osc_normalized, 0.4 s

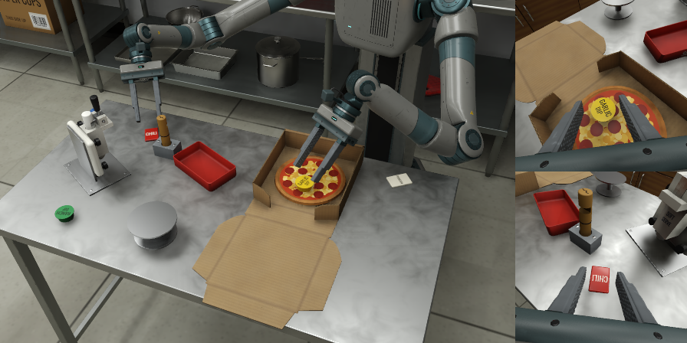R 776 -379 56, 50 55 -67, 74 -68 0, 54. L 711 164 72, 64 -20 -74, -30 -95 -1, 64. Base. Camera 1592 755 1030, -56 -49 -67, -62 78 -5

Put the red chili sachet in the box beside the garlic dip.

[0.060, 0.061, -0.154, 0.006, -0.011, 0.001, 0.26, -0.346, 0.355, 0.070, 0.000, 0.007, -0.154, -0.01, 0.000, 0.000, 0.000]
